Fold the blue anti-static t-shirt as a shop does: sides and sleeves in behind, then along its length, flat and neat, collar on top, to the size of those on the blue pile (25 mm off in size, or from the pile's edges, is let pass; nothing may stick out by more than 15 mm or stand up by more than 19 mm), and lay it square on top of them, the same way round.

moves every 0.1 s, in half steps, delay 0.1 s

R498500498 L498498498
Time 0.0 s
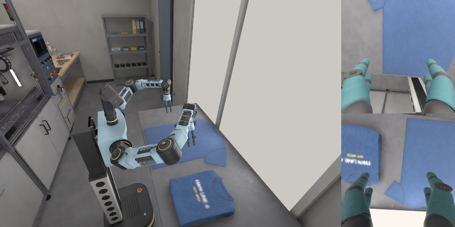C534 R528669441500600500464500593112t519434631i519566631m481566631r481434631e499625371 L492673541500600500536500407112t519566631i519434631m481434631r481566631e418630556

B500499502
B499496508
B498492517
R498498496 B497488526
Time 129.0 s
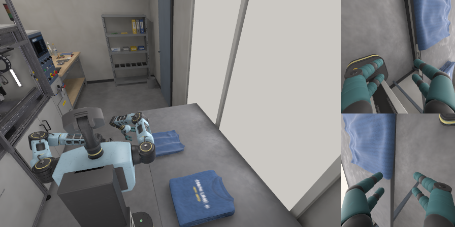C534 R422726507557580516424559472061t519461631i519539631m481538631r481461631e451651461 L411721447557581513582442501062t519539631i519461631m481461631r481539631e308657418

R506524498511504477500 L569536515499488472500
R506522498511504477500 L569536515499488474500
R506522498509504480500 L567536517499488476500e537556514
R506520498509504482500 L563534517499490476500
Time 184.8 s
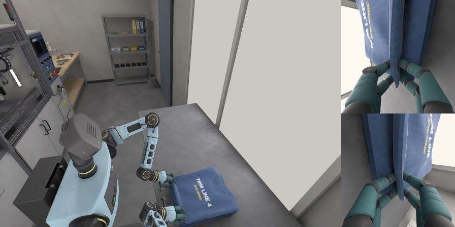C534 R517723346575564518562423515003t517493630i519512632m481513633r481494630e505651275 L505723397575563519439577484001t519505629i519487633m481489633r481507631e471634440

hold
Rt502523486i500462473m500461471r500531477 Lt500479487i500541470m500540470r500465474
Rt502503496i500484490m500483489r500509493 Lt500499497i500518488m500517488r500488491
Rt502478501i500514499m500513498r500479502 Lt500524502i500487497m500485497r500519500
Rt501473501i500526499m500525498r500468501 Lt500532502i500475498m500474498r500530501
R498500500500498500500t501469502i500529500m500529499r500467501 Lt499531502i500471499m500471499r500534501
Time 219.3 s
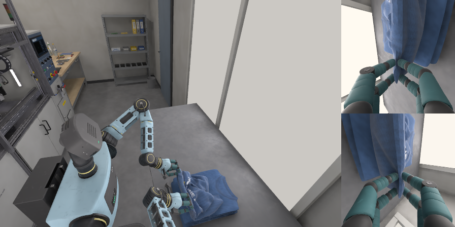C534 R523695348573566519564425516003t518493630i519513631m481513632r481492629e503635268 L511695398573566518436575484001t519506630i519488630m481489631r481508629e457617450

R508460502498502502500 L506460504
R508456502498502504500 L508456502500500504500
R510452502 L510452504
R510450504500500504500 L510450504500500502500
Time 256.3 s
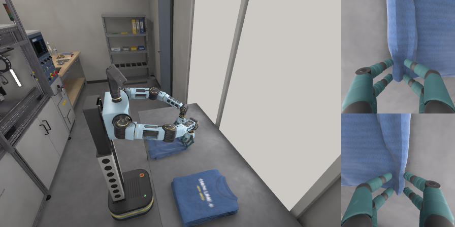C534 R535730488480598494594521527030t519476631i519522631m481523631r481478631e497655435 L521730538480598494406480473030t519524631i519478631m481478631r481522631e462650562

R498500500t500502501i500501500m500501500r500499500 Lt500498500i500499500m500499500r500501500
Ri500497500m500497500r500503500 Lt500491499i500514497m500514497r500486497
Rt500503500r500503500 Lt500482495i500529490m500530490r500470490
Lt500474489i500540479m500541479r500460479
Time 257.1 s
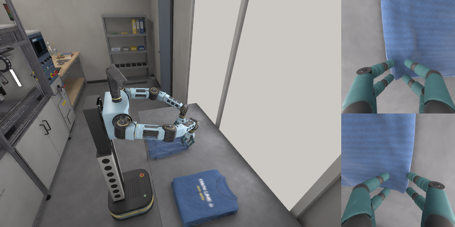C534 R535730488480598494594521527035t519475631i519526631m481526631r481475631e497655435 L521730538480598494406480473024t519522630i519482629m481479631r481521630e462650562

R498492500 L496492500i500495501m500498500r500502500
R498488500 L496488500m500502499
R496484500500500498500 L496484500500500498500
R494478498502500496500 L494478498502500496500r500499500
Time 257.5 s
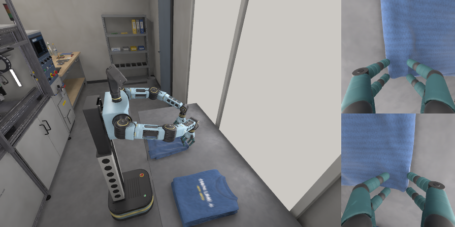C534 R535729488480598494594521527035t519475631i519526631m481526631r481475631e497654435 L521729538481598494406480473033t519525631i519475631m481474631r481526631e462649563

R494474498502500494500 L494474498502500494500r500499500
R494470498502500494500 L494470498
R496468498502500494500 L494468500502500494500
R496468498502500494500 L494468500502500494500
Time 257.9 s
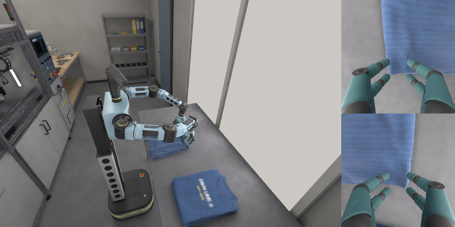C534 R535724488484599495595517527035t519475631i519526631m481526631r481475631e498652432 L520724538484599495405483473034t519525631i519475631m481474631r481526631e461646566

R494470496502500494500e503478486 L494468500502500494500
R490470496502500494500 L490470498502500494500
R484470493502500494500 L482470499502500494500
R476468491502500494500 L474468497502500494500
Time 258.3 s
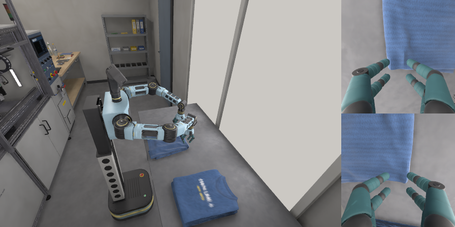C534 R534719487488599496595513527035t519475631i519526631m481526631r481475631e498648428 L519719538488599497405487472034t519525631i519475631m481474631r481525631e460641569

R467468486502500492500 L464468500502500492500
R461470484504500492500 L456470498502500492500e478462535
R457476480504500492500 L452476496502500492500
R455482480502500494500 L450482496502500494500
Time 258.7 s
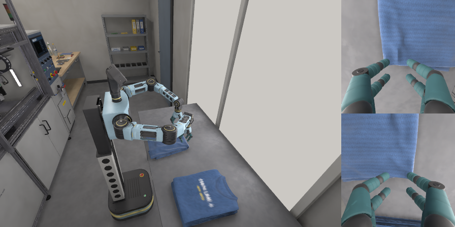C534 R529714485493600498596507528035t519475631i519526631m481526631r481475631e498645420 L514714538493600498404493472034t519525631i519475631m481474631r481525631e456635576

R455490480502500494500 L450490496502500494500
R455496482 L450496498502500496500
R453498480502500496500e492492466 L448498497502500496500
R451498478502500496500e492492466 L446498497502500496500
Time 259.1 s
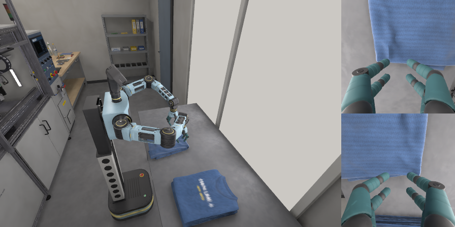C534 R521712482497600499596503528035t519475631i519526631m481526631r481475631e496643412 L505712537497600499404497472034t519525631i519475631m481474631r481525631e451630582

R447500477502500496500e488494467 L442500495502500496500
R447500479500500496500e491496472 L444500495
R463500486500500498500 L460498496500500498500
R480498493
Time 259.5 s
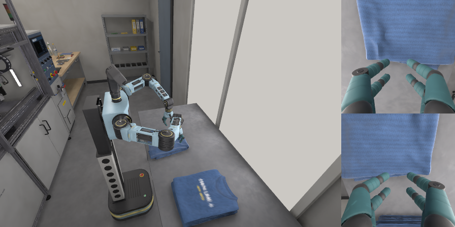C534 R513712478500600500596500528035t519475631i519526631m481526631r481475631e495642406 L496712536500600500404500472034t519525631i519475631m481474631r481525631e447627586

L492500500
hold
hold
hold
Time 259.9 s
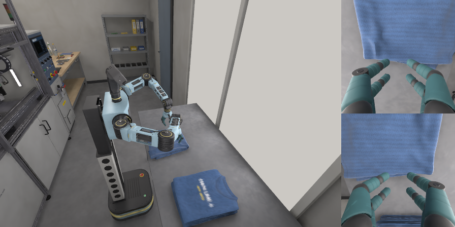C534 R511712478500600500596500527035t519475631i519526631m481526631r481475631e494642404 L495712536500600500404500472034t519525631i519475631m481474631r481525631e446627587

B493500500
B480500500
B466500500
R488494497 B455501500
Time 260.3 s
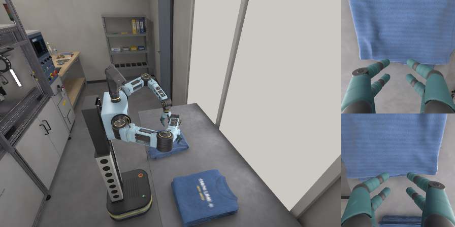C534 R507713476499600500596501527035t519475631i519526631m481526631r481475631e490641403 L491713535500600500404500472034t519525631i519475631m481474631r481525631e442627586

B446501501
B441501501
B440500500
B442500500
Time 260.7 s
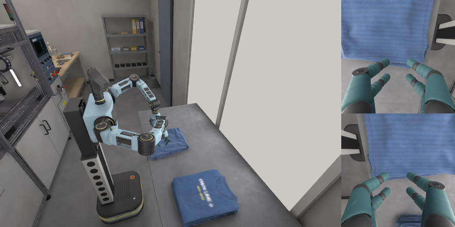C534 R483712470500600500596500528035t519475631i519526631m481526631r481475631e469641397 L466712529500600500404500472034t519525631i519475631m481474631r481525631e420627581

B448501501
B458501501
B470500500
L504502502 B484500500
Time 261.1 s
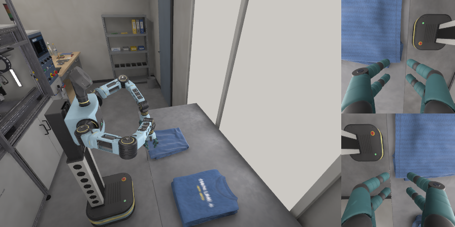C534 R462712464500600500596500528035t519475631i519526631m481526631r481475631e448642392 L445712523501600500404501472034t519525631i519475631m481474631r481525631e399627574

hold
hold
hold
hold
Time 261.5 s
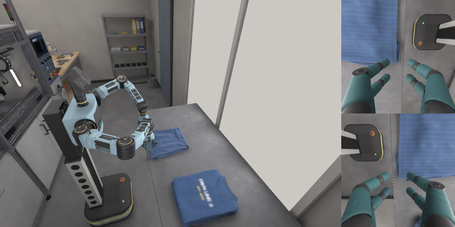C534 R461713464500600500596500528035t519475631i519526631m481526631r481475631e444642391 L444713522500600500404500472034t519525631i519475631m481474631r481525631e395627573

hold
hold
hold
hold
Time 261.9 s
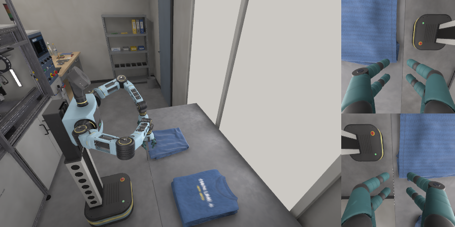C534 R460712464500600500596500528035t519475631i519526631m481526631r481475631e444642391 L443712522500600500404500472034t519525631i519475631m481474631r481525631e395627573

hold
hold
hold
R498502498 L498502500
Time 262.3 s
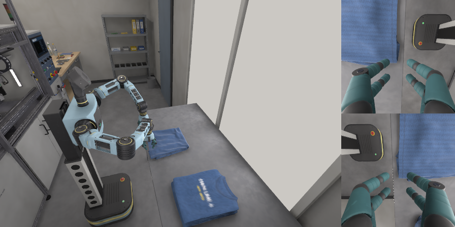C534 R461712464500600500596500528035t519475631i519526631m481526631r481475631e444642391 L444712522500600500404500472034t519525631i519475631m481474631r481525631e395627573

R498508498500500498500 L500508500502502498500
R500514496502500496500 L500514500502502496500
R500518496502500494500 L498518500502500494500
R500522496502500494500 L498522502502500494500
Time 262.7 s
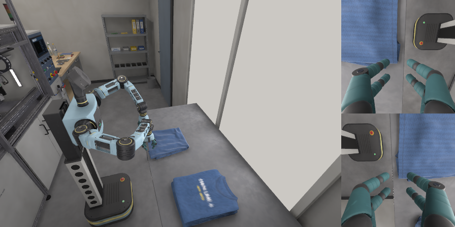C534 R461714463501600500596499528035t519475631i519526631m481526631r481475631e444642390 L444714522502600501404502473034t519525631i519475631m481474631r481525631e395627573

R500526496502500492500 L496526502502500494500
R500530494504500492500 L498530502502500492500
R500532494504500492500 L498532502502500492500
R500534494504500492500 L500534500502500490500
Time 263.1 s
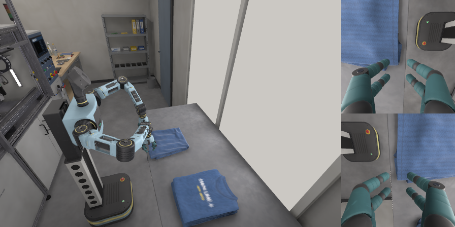C534 R461719463506600502596494528035t519475631i519526631m481526631r481475631e443644389 L444719523505600502404506472034t519525631i519475631m481474631r481525631e396629573

R502534496504500490500 L498536500504500490500
R500536496502500490500 L498536500504500490500
R500536496502500490500 L498536502504500490500
R500536498504500490500 L500536500502500490500
